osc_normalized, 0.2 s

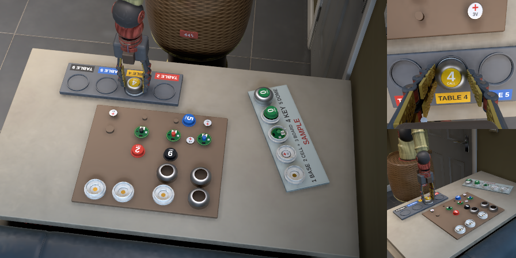R 468 -115 48, -1 0 -100, 4 -100 0, 56. Base. Camera 1612 243 1426, -59 -9 -80, -18 98 2

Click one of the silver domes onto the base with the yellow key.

[-0.003, 0.000, -0.003, 0.000, 0.007, 0.000, -0.01, 0.000, 0.000, 0.000]
